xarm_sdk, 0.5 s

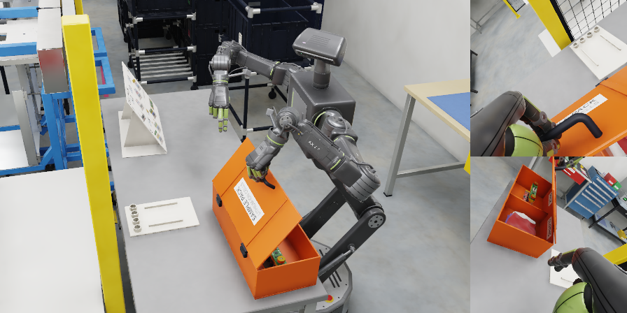R 387 -52 252, 0 -1 -100, 24 97 0, 96, tips 15 -12 123, 24 106 124, 7 106 126, -10 40 66, -22 39 60. L 361 394 294, -19 -2 -98, -98 -9 19, 0, tips 16 -40 124, 24 -51 126, 6 -47 123, -10 -43 56, -22 -42 51. Base. Camera 775 1671 1257, -21 -81 -55, -97 23 3
right.set_servo_cartesian([386.8, -51.6, 251.9, -179.7, 0.1, 166.4])
right.set_gripper_position(850)
right.move_thumb(14.9, -12.4, 122.9)
right.move_index(24.0, 106.1, 124.2)
right.move_middle(6.8, 106.1, 125.5)
right.move_ring(-9.8, 40.2, 65.8)
right.move_little(-21.6, 39.1, 59.5)
left.set_servo_cartesian([361.5, 394.0, 293.9, 168.9, -0.4, -84.5])
left.set_gripper_position(0)
left.move_thumb(16.4, -40.4, 123.7)
left.move_index(24.5, -50.7, 125.9)
left.move_middle(5.9, -46.9, 122.6)
left.move_ring(-10.4, -42.8, 55.9)
left.move_little(-21.9, -41.7, 51.0)
base.move(0.0, 0.0, 0.0)

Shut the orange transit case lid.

right.set_servo_cartesian([386.2, -51.8, 252.0, -179.8, 0.2, 166.4])
right.move_thumb(15.2, -11.9, 123.0)
right.move_index(23.9, 106.1, 124.3)
right.move_middle(6.7, 106.3, 125.5)
right.move_ring(-9.8, 40.2, 65.6)
right.move_little(-21.4, 39.1, 59.7)
left.set_servo_cartesian([338.0, 391.4, 279.6, 167.9, -0.2, -84.9])
left.move_thumb(18.5, -57.1, 117.2)
left.move_index(20.1, -37.5, 120.4)
left.move_middle(5.3, -44.1, 120.8)
left.move_ring(-10.6, -43.1, 55.7)
left.move_little(-21.5, -41.7, 51.0)
base.move(-0.2, 0.0, 0.0)
